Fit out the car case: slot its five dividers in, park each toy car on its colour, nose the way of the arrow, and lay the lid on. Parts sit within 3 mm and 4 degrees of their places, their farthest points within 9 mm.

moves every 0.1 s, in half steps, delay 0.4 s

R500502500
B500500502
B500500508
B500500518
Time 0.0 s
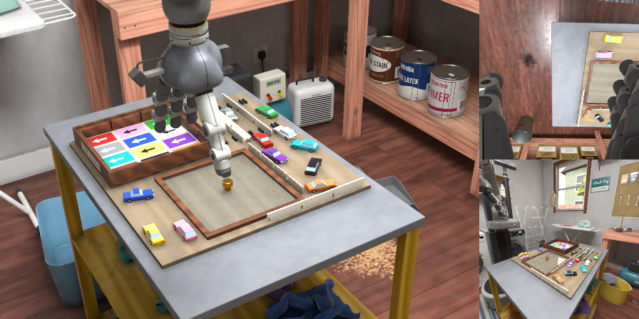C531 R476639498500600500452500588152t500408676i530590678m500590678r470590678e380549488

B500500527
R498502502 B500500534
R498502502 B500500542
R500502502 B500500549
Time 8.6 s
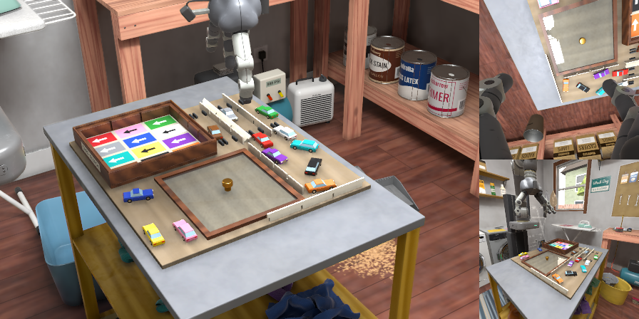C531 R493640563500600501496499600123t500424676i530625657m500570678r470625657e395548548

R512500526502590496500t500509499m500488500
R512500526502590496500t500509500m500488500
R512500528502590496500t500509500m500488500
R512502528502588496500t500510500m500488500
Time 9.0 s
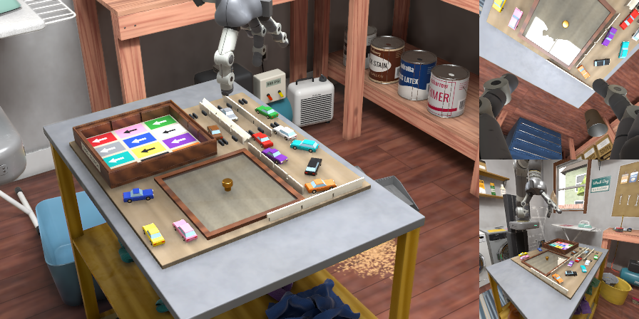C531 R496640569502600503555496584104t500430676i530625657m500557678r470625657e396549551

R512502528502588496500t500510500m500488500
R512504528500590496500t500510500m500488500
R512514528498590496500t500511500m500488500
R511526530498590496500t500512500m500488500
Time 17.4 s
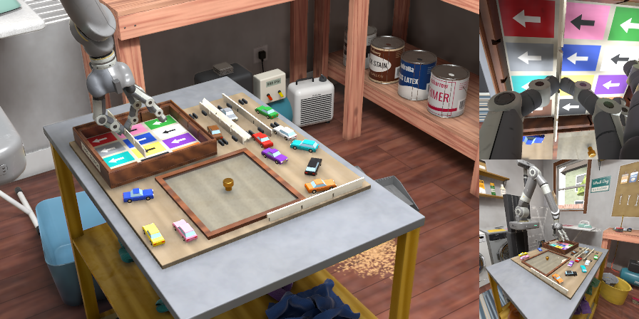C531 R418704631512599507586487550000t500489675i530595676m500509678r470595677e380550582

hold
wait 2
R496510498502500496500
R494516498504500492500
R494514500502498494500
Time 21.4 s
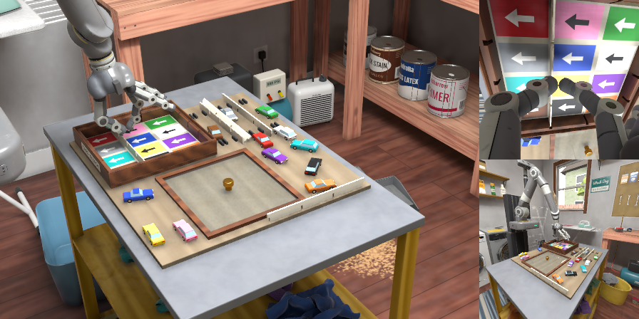C531 R420703632516598509585482550002t500486675i530623658m500511676r470622659e378550584

R611500568
R609500566
R609502564
R599504560
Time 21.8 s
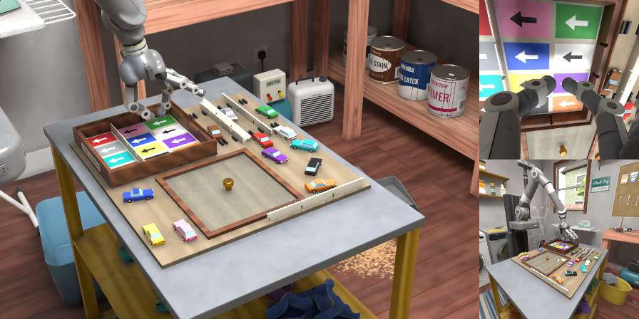C531 R440701644515599508585483550007t500484676i530624657m500514678r470625657e389555585

R583506551
R553520535
R528538518
R510542506
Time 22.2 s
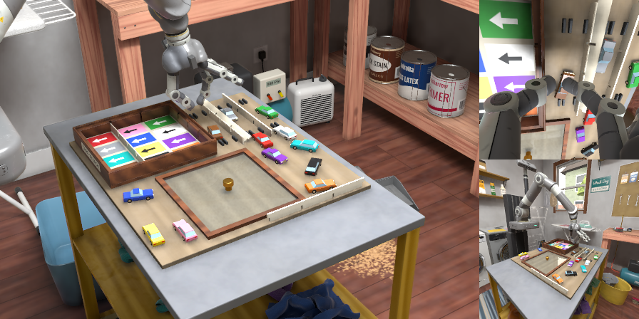C531 R464701659514599508585483549008t500484676i530624657m500514678r470625657e403567592

R500534500
R496518498
R496508498
hold
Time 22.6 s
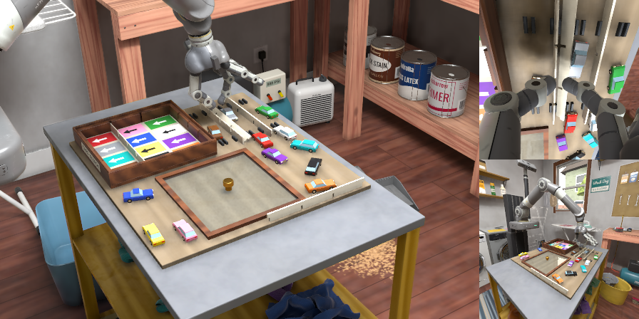C531 R475707666515599508585483549008t500484676i530624657m500514678r470625657e411578597

hold
hold
hold
hold
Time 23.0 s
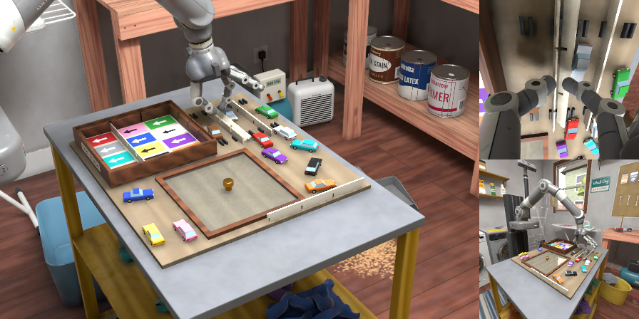C531 R475710666515598509585482549008t500484676i530624657m500514678r470625657e412580598

hold
R498498498
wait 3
R496512498
R496522498
R496526498
R498522500500500500500
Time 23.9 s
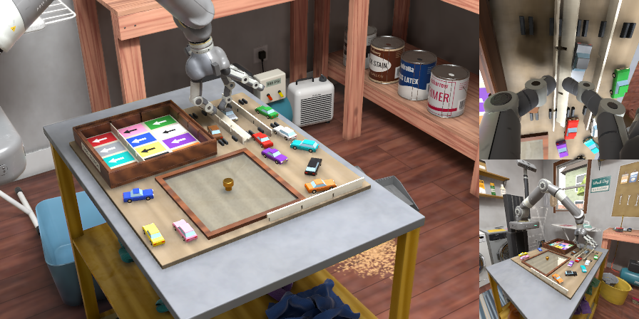C531 R475710666515598509585482549008t500484676i530624657m500514678r470625657e412580598

R498518498
R498514498
hold
hold
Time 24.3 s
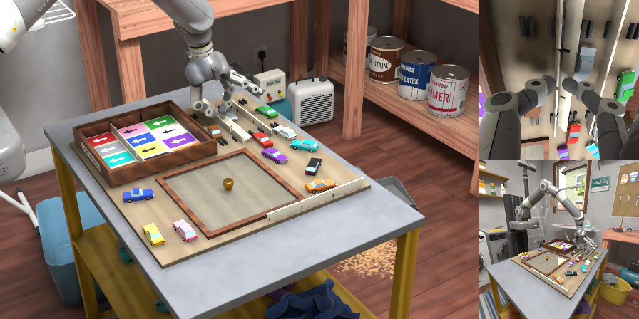C531 R475714666515598509585482549008t500484676i530624657m500514678r470625657e413582599

hold
R498502500t500505500m500495500
hold
Rt500505500m500495500
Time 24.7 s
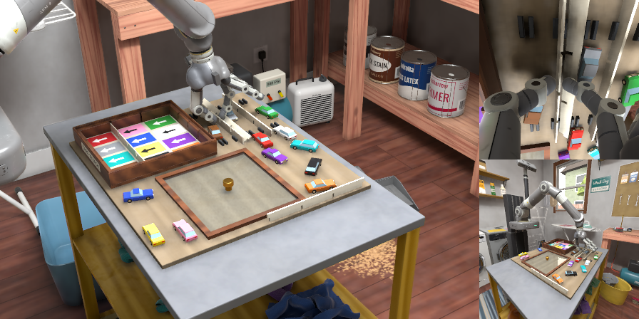C531 R475716666515598509585483549008t500484676i530624657m500514678r470625657e414584600

Rt500501500m500499500
Rt500506497i500497503m500489495r500497503
Rt500513494i500495505m500478489r500493506
Rt500516492i500502498m500474486r500502498
Rm500476487
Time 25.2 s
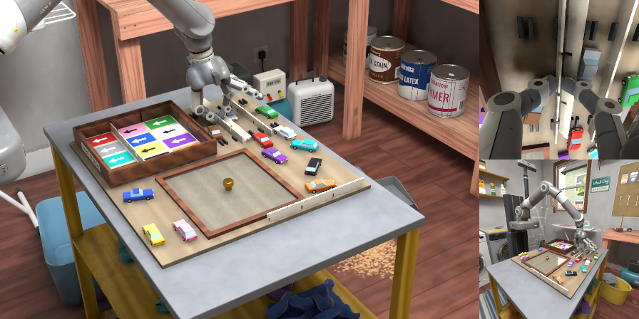C531 R475717666515598509585483549001t500487676i530624657m500511679r470625657e414584600

hold
hold
hold
hold
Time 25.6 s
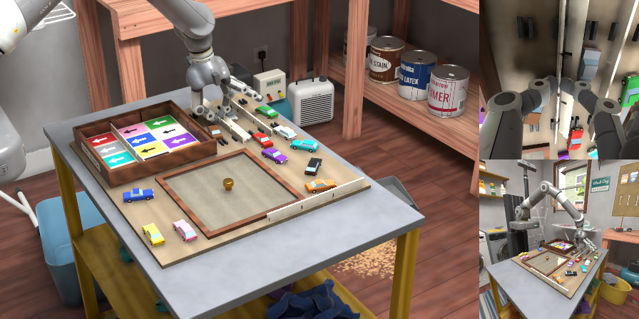C531 R475717666515598509585483549000t500488675i530622659m500509677r470621660e414584600

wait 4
R498482498
R498460498
R490438494
R478430486
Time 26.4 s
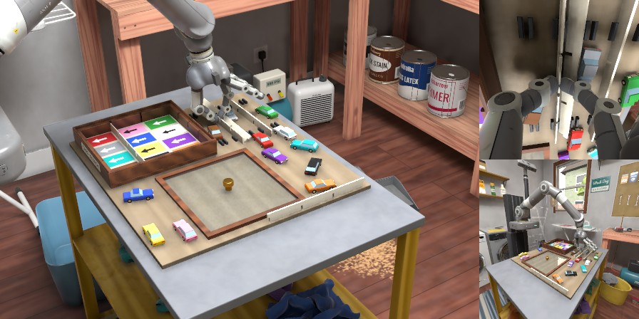C531 R475717666515598509585483549000t500488675i530626655m500509677r470626655e414584600

R450438471498500502500
R421456455
R397478442498500504500
R383494434
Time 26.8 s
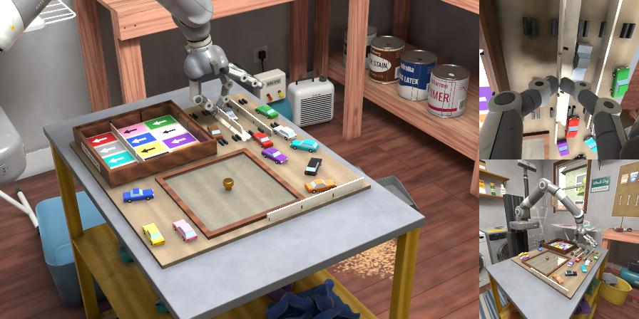C531 R474707665515598509585482549000t500488675i530626655m500509677r470626655e412579598

R385502434498500504500
R397504440e470470477
R427510457
R458518473498500502500
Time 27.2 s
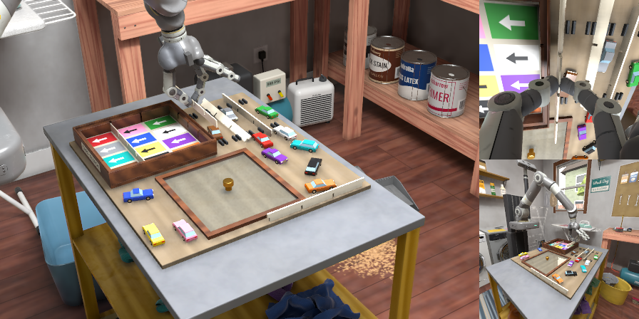C531 R456698655514599508585484549000t500488675i530626655m500509677r470626655e401565591

R480524490
R492526498498500502500
R498518498
hold
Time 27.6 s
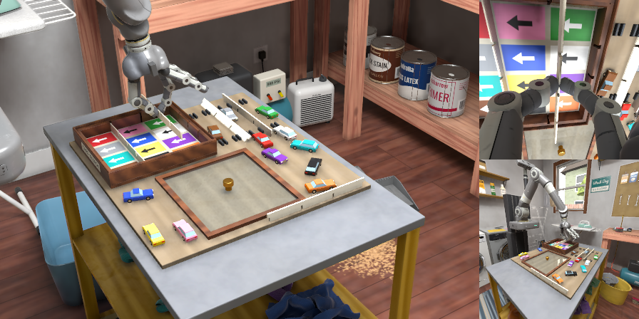C531 R437699644513599508585485550000t500488675i530626655m500509677r470626655e391555584

R498500498
hold
R498502500
R496510500
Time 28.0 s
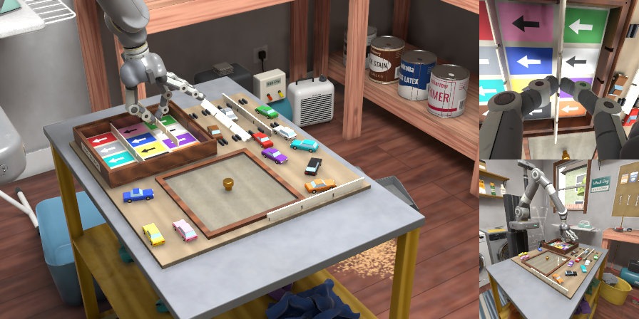C531 R436704643512599507586486550000t500488675i530626655m500509677r470626655e392556586

R496516500
R496516500498498498500
R498510500
R498508498500502500500
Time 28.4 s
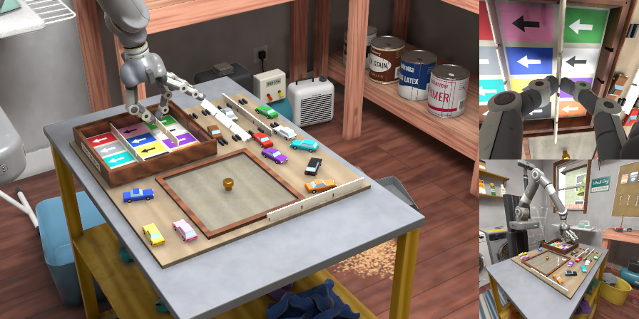C531 R436704643512599507586486550000t500488675i530626655m500509677r470626655e392556586

R500508496502504500500
R500512498
R496516500500498500500
R496522500
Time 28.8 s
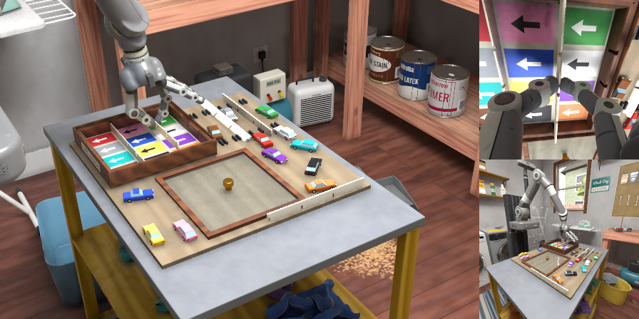C531 R435707643512599506585486550000t500488675i530626655m500509677r470626655e392558589

R498528498
R498528498
R496526500
R496518500
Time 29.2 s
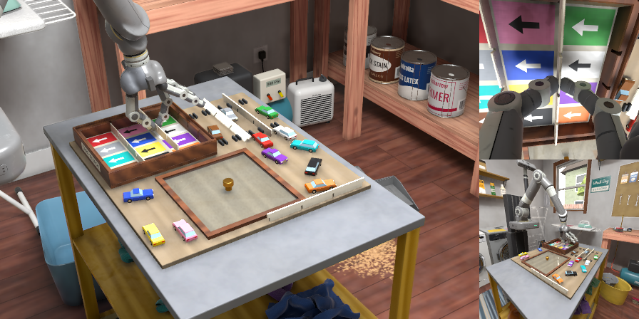C531 R435709643512599506586486550000t500488675i530626655m500509677r470626655e393559590

R498512500
R498512500
hold
hold
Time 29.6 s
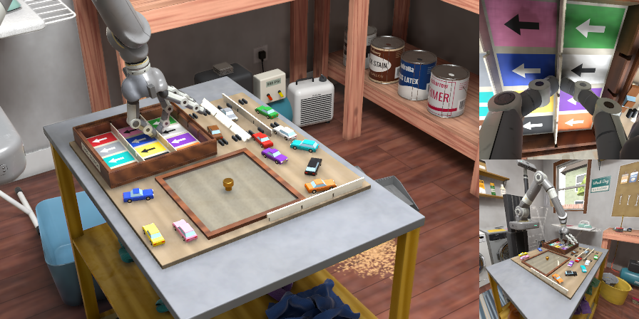C531 R436714643512599507586486550000t500489675i530626655m500509677r470626655e395561592

R498506500t500507497m500487495
R498504500t500499500m500499500
R498504500t500498500m500501500
Rt500497500m500502500
Rt500497500m500503500
Rt500497500m500503500
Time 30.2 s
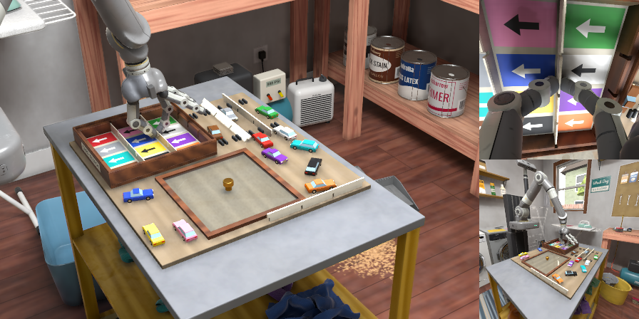C531 R436714643512599507586486550000t500488675i530626655m500510677r470626655e395562593

R496500498
Rt500498500i500499501m500503500r500499501
R498500498t500498500
Rm500502500
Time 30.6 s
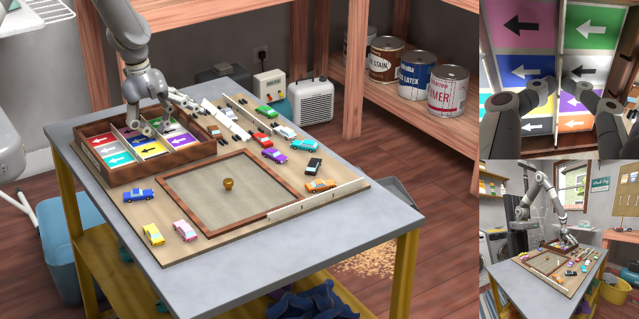C531 R436714643512599507586486550004t500485675i530626655m500513678r470626655e395562593

R498498498t500496501i500499501m500503501r500499501
R498484498t500497501
R498468500m500502500
R504452500
R516446502
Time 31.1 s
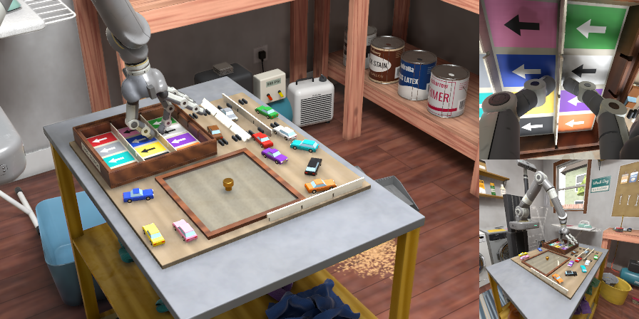C531 R435714643512599507586486550010t500483675i530625656m500516678r470626656e395562593

R544456509498500502500
R572476515496500506500
R602492524496500508500
R620500528496500508500
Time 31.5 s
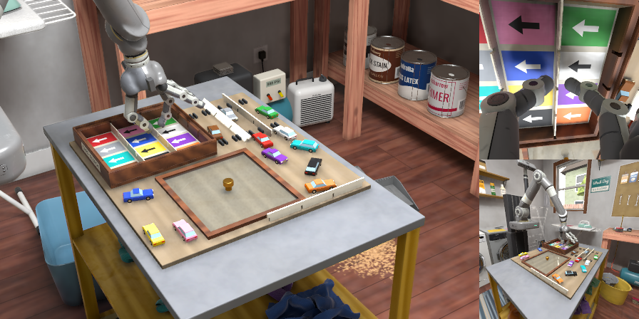C531 R436707643512599507585486550015t500480676i530625657m500518678r470625657e393558589

R626502526496502508500
R624502526496502508500
R614504526498500508500
R600508522498500506500
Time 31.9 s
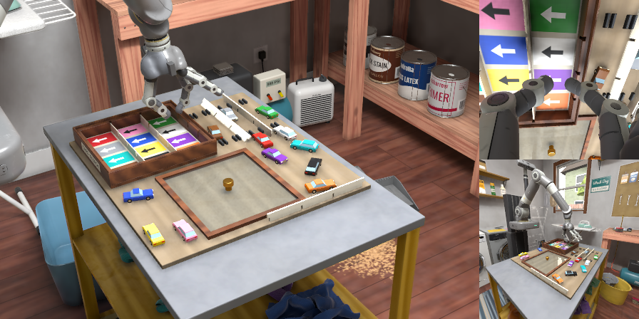C531 R451701647509600504586490550015t500480676i530625657m500518678r470625657e400561587

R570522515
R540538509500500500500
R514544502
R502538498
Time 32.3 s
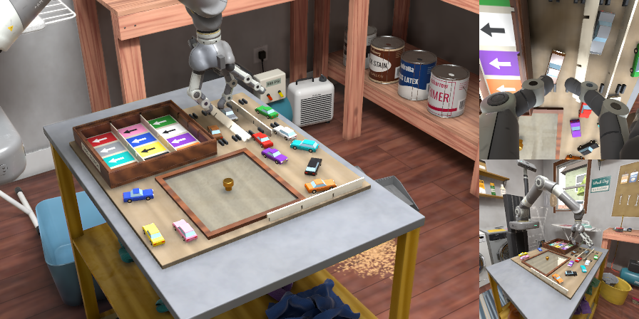C531 R481701654500600500587500550015t500480676i530625657m500518678r470625657e419583592

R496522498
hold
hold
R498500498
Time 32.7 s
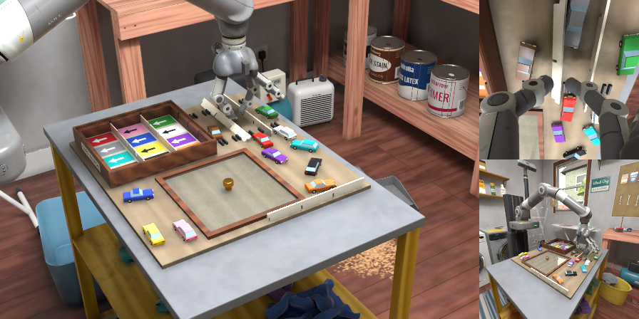C531 R489709656499600499587501550015t500480676i530625657m500518678r470625657e424592595

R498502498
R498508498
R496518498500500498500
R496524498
